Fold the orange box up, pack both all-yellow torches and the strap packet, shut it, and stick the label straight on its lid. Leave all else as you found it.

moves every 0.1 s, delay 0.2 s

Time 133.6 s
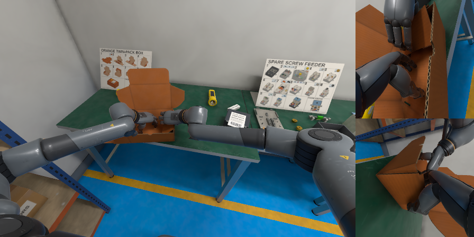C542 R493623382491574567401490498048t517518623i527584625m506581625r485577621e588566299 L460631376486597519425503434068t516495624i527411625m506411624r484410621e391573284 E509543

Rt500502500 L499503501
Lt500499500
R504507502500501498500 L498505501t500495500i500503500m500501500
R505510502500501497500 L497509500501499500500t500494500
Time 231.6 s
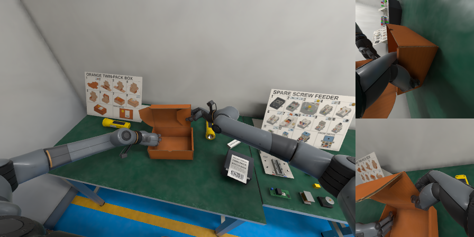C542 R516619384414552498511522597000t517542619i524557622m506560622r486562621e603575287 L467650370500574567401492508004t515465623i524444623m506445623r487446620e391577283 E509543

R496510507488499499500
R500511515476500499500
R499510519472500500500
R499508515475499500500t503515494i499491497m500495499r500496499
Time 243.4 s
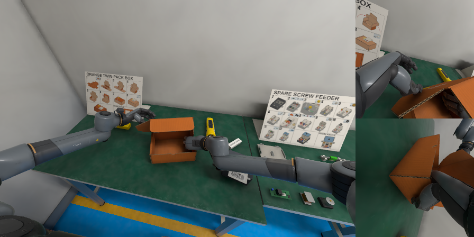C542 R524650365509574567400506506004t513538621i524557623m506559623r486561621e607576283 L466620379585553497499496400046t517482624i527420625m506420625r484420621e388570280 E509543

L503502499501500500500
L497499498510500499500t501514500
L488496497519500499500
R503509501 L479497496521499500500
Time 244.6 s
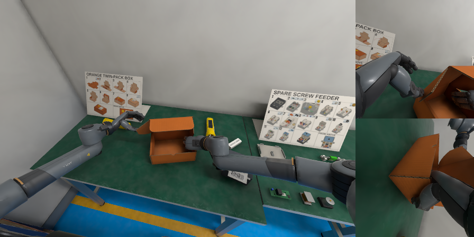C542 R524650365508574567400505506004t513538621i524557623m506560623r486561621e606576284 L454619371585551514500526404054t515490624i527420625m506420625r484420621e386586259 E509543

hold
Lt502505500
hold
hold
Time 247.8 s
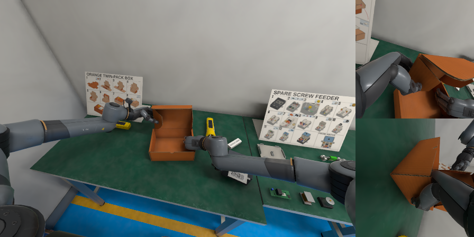C542 R524650365511574567401507509004t513538621i524557623m506559623r486560621e606576284 L473620382584551483496474403027t517476623i525433624m506432624r486432621e394557294 E509543

Lt501491498i500504499m500503499r500502500
Lt501490498i500505499m500504499
Lt501490498i500506499m500505499r500503499
Lr500503499
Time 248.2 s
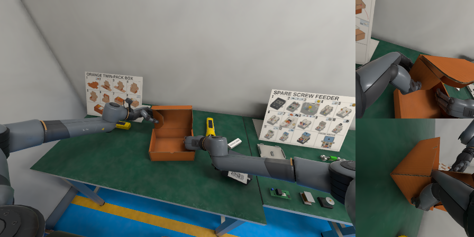C542 R524650365511574567401507509004t513538621i524557623m506559623r486560621e606576284 L473620382584551483496475403020t517471622i525436624m506434624r486433621e394557294 E509543

Lt501491498i500506499m500505499r500503499
Lt501490498i500506499m500505499
Lt501489497i500507498m500506498r500503500
Lt501489497i499507498m500506498
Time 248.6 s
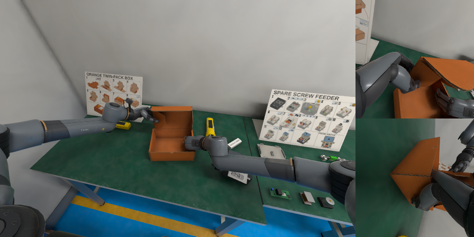C542 R524650365511574567401507509004t513538621i524557623m506559623r486560621e606576284 L473620382584551483496475403013t517467622i525439623m506437624r486435620e394557294 E509543

Rt506526488m500495498 Lt501489496i499508497m500507498r500501500
Lt501489496r500502500
Lt500489496i499507497m500506498
L500501502t501488496i499508498m500507498
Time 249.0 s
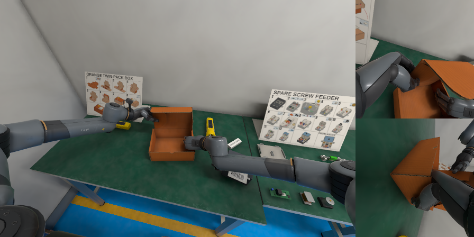C542 R524650365511574567401507509004t513538621i524557623m506559623r486560621e606576284 L473620382584551483496475403003t517462621i524443623m506440623r486437620e393557294 E509543

L501501507t501487495i499509497r500502499
L502502512t502485494m500507497r500502499
L503503514t501485495i499509497e508500509
L503503514m500506498e509498511
L503504514t501483494i499510496m500506498e509500510
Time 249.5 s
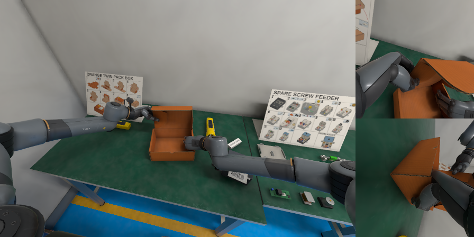C542 R524650366511574567401507509004t513538621i524557623m506559623r486560621e606576284 L474620385584551483496474403002t517462621i524444623m506442623r486439620e396558297 E509543

L503504513e508501508
Lt502480492i499512495m500506497r500501500
L501503504t502479491i499513494m500507497
L501503502t502477490i499515494m500508497
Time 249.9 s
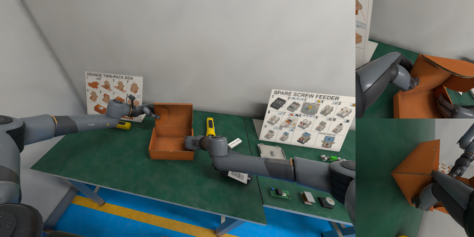C542 R524650366511574567401507509004t513538621i524558623m506559623r486559621e606576284 L475620390584551483496474403001t517462622i524444623m506444623r486440620e399557300 E509543

Lt502476489i499516493m500509496r500501500
Lt502475489
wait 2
L502505511
L502507519t501481492i499513495m500507497r500501500e514502513
Lt500493498i500505498m500502499
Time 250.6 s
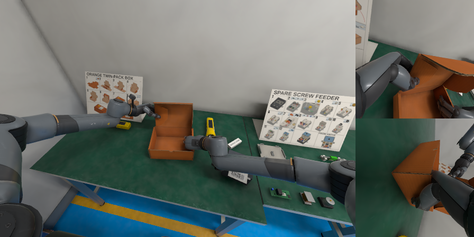C542 R524650366511574567401507509004t513538621i524558623m506559623r486559621e606576284 L475620390584551483496474403001t517461622i524444624m506444624r486441620e400558301 E509543

L500503503t499500500i500500499m500499500r500499500
L499501497t499501500i500499499m500498500r500498500
L498501496t499502500i500499500m500497500r500497500
L496500495t499501499i500498500m500497500r500496500
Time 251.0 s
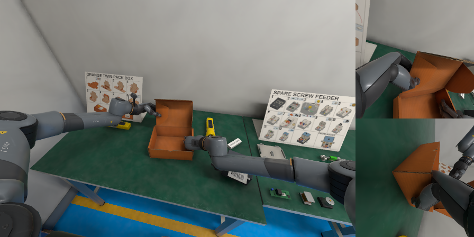C542 R524650366512574567401507510004t513538621i525558624m506559623r486559620e606576284 L475621393584551483496474403004t517464623i524443623m506444624r486441620e402557303 E509543

L493498492t500505500i501494501m500493501r499494500
L488497490502500500500t500512500i501488501m500488501r499489501
Ri499485493m500496498r500499500 L484497489504500500500t500519500i502483501m500486500r499488501
L481498490505500500500t501520499i501486500m500486500r499487501
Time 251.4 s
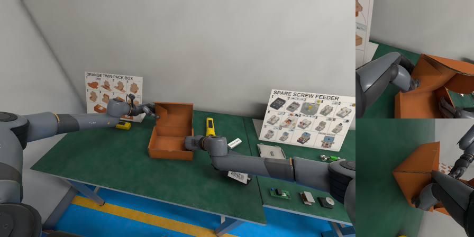C542 R524650365512574566401507510004t513538621i525558624m506559623r486559620e606576284 L471620389584551484496476403019t517471623i525436624m506436624r486434620e397556299 E509543

Rt505520492i499489495m500497499 L481499492504500500500t500504500i500499500m500499500r500500501
Rt502507498i500496499m500499500r500499500 L484500493503501501500t500500501i500499500m500498500r500498500
Rt500499500i500500501m500501500r500500499 L488501494503503502500t500501501i501494500m500494500r499494500
Rt500499500i500501500m500501500r500501500 L489502494502503503500t500507500i501488500m500488500r499488500
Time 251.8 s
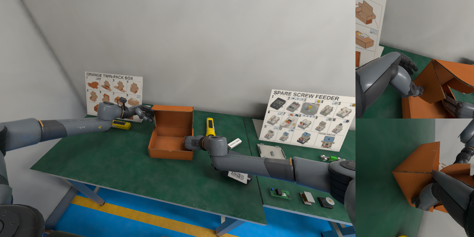C542 R524650366512574566401507510004t513538621i525558623m506559623r486559621e606576284 L464619385584553487496482402043t517485623i526426625m506427624r485425621e392555292 E509543

R502506500t500498500i500501500m500502500r500502500 L490501494502503504500t500507500i501491500r499491500
R500497499t500498500i500502500m500503500r500503500 L490501494503503504500
R496487498i500503500m500503500r500503500 L490501493503503503500r500499500
R493479494t502491501i501509500m500508501r499509500 L489500493503503503500
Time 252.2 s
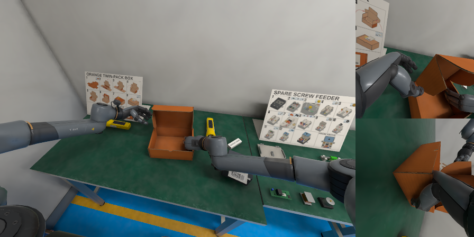C542 R524650365512575565401508510010t513535622i525561624m506561623r486561621e606575284 L459619381580558485492486401059t517491623i527416625m506416624r484415621e390553288 E509543

R494474486t503493501i500504500m500503501r500505500 L489499492503503504500
R498471477498503502500t504488502i501508501m500508501r499509500 L488500492503502504500
R502470471494506505500t502495501i500503501m500503501r500503500e517477491 L488500492503502504500
R509471470491511507500t501492501i501508501m500508501r499508500e519479486 L489500492503503503500
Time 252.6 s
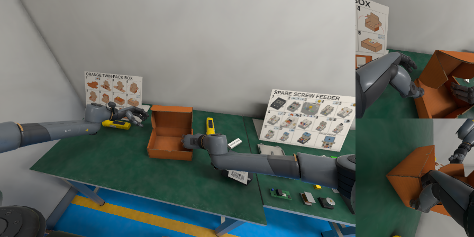C542 R522641360512575565401507510023t515528622i525567624m506567624r486567621e610569283 L454619378577562485489489401060t517492623i527416625m506415624r484415621e388551285 E509543

R517473473490516507500t500489500i501511500m500511500r499511500e520483481 L490501492503503503500
R526479480492520506500t500486500i501514500m500514500r499513500e520488477 L489500493503503504500
R533485487494523505500r499510500 L489500493503503504500
R537487490495525505500 L489500492503503503500
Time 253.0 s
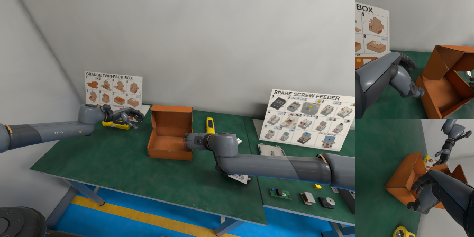C542 R527629348516584553404500529044t516517624i526577625m506577625r485578621e618561275 L449620374573567485486493401060t517492623i527416625m506415624r484415621e386549281 E509543

R535489491496523504500 L490500493503502503500
R521493495498514502500 L494500496
L497501498500501501500
hold
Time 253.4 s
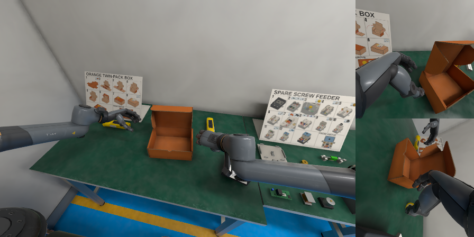C542 R542624343526588540419497559059t516509623i527585625m506585625r484585621e624559266 L444620371568571486482497402060t517492623i527416625m506415624r484415621e384547279 E509543

L500501501500500500500
hold
hold
hold
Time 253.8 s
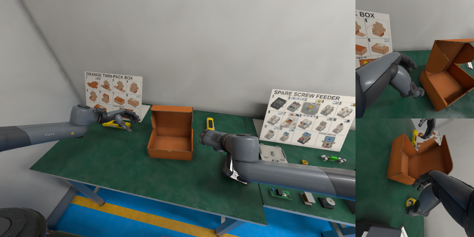C542 R543624343526588539420497561060t516509623i527585625m506585625r484585621e624559266 L444620371568572485482497402060t517492623i527416625m506415624r484415621e384547278 E509543

hold
R500500499 L500500500
L500499499
R501499499
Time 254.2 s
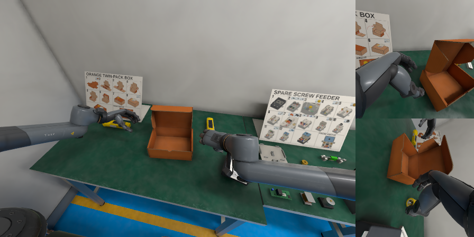C542 R543624343526588539420497560060t516509623i527585625m506585625r484585621e624559266 L444620371568572485482497402060t517492623i527416625m506415624r484415621e384547279 E509543

hold
hold
hold
L500500501
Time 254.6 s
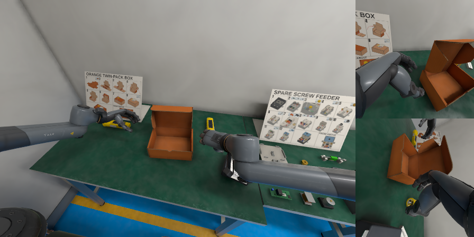C542 R543624343526588539420497560060t516509623i527585625m506585625r484585621e624559266 L444620371568572485482497402060t517492623i527416625m506415624r484415621e384547278 E509543

L500498505502500501500
L501495512507499502500
L502491522511498503500
L502488530514498504500
L501484537518497506500
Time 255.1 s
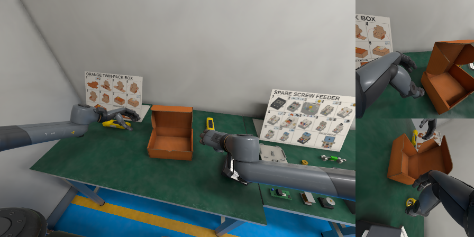C542 R543624343526588539420497560060t516509623i527585625m506585625r484585621e624559266 L444618377566575493483505402060t517492623i527416625m506415624r484415621e385549280 E509543

L499482542520495508500e505511508
L494479546521493509500e506513510
L490477548521491511500e507518510
L483479547518488513500e508521510
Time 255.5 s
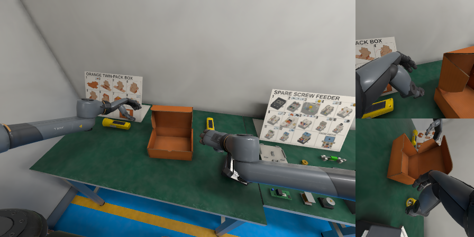C542 R543624343526588539420497560060t516509623i527585625m506585625r484585621e624559266 L443611393558580515486528405060t517492623i527415625m506415624r484415621e387554284 E509543

L476482544515486515500e508521508
L470487539511485516500e509522508
L466496530505485516500e510525507
L462503522500485516500e511526506
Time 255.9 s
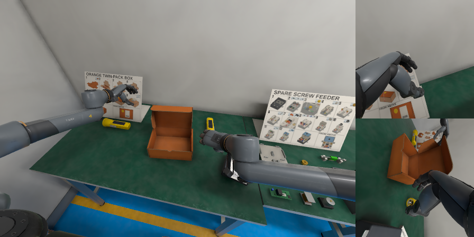C542 R543624343526588539420497560060t516509623i527585625m506585625r484585621e624559266 L434603414536582544494549413060t517492623i527415625m506415624r484415621e391562288 E509543

L461513512495487515500e511526505
L462520503490490513500e511525503
L466527494486494511500e511524502
L473532487483498509500e511522501
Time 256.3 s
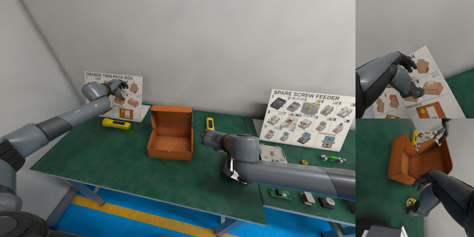C542 R543624343526588539420497560060t516509623i527585625m506585625r484585621e624559266 L415607421506590543501543410060t517492623i527415625m506415624r484415621e395572290 E509543

L480534482482501506500e511520501
L486533479483504504500e509517500
L490530478485506502500e508515499
L495526479487506500500e507513499
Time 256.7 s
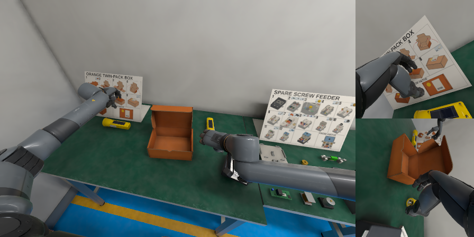C542 R543624343526588539420497560060t516509623i527585625m506585625r484585621e624559266 L405622413497598519497518402060t517492623i527415625m506415624r484415621e399581291 E509543

L498522481489506499500e506510499
L500515486492506499500e505507500
L500510490495504499500e503505500
L500505495497502500500
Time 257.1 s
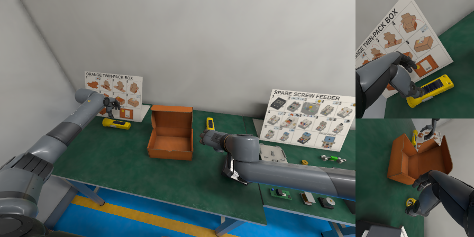C542 R543624343526588539420497560060t516509623i527585625m506585625r484585621e624559266 L404631405499600504489504401060t517492623i527415625m506415624r484415621e402586290 E509543

hold
L501499500
hold
L500500500
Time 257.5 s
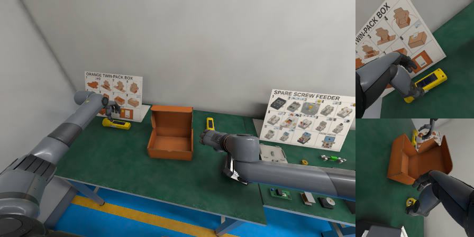C542 R543624343526588539420497560060t516509623i527585625m506585625r484585621e624559266 L404633403500600500486500401060t517492623i527415625m506415624r484415621e402586290 E509543

L500504500
L501514500
L501524500
L501527500
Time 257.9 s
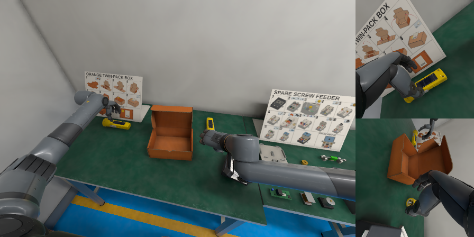C542 R543624343526588539420497560060t516509623i527585625m506585625r484585621e624559266 L404635403500600500486500401060t517492623i527415625m506415624r484415621e403587290 E509543

L501526500
L502526500
R500500499 L501522500
L501511500
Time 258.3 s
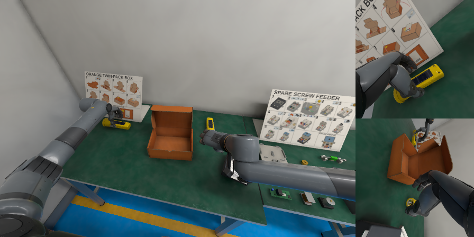C542 R543624343526588539420497560060t516509623i527585625m506585625r484585621e624559266 L404648403500600500486500401060t517492623i527415625m506415624r484415621e407590291 E509543

hold
L500499500500500499500
R500500500 L500500499t500495500i500504500m500504500r500504500
Lt500494500i500505500m500505500r500505500
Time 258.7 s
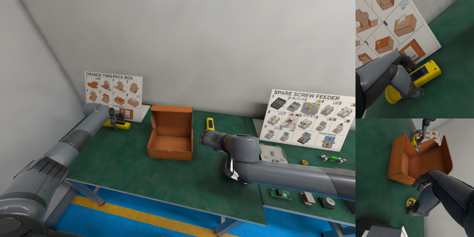C542 R543624343526588539420497560060t516509623i527585625m506585625r484585621e624559266 L405651403500600500486500401060t517492623i527415625m506415624r484415621e408591291 E509543

L500500500i500505500m500505500r500505500
Lt500496500i500505500m500505500r500505500
Lt500496500i500505500m500505500r500505500
Lt500496500i500505500m500505500r500505500
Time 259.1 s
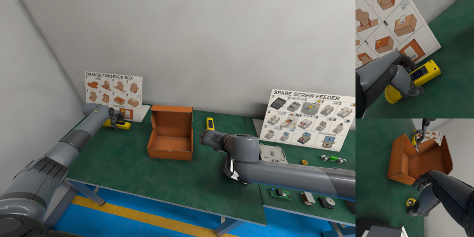C542 R543624343526588539420497560060t516509623i527585625m506585625r484585621e624559266 L405651403501600500486500401049t517486624i526421625m506421624r484420621e408591291 E509543

Lt500496500i500505500m500505500r500505500
Lt500496500i500505500m500505500r500505500
Lt500496500i500505500m500505500r500505500
Lt500497500i500501500m500500499r500505500
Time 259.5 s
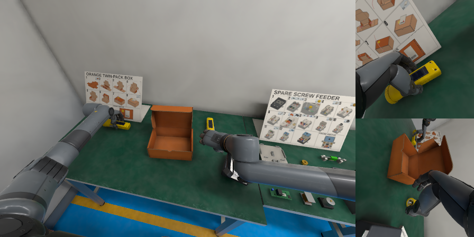C542 R543624343526588539420497560060t516509623i527585625m506585625r484585621e624559266 L405651403501600500486500401040t517483624i526427625m506427625r485426621e408591291 E509543

Lt501487498i500505499m500502499r500502500
Lt502478495i499509497m500504498r500503499
L500497500t502475494i499512497m500506499r500504499
L500491500t502476494i499514497m500508499
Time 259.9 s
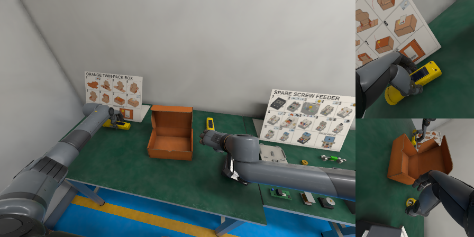C542 R543624343526588539420497560060t516509623i527585625m506585625r484585621e624559266 L405651403501600500486500401037t517481624i526428625m506427624r485428621e408591291 E509543

L500482500r500504499
L499473499
L500464500m500507498
L500458500
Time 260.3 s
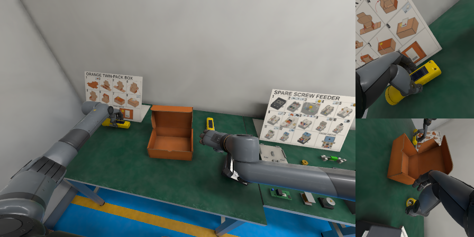C542 R543624343526588539420497560060t516509623i527585625m506585625r484585621e624559266 L405644403501600500486500401036t517481623i526428625m506428625r485428621e405590290 E509543

L500461500
L500479500
hold
L500500500
